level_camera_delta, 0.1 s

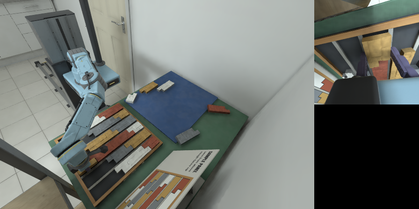R -255 650 203, 0 100 0, -71 0 70, 49. Camera 700, 5 74 67, 100 -7 0

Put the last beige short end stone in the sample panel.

R499511500500500500490
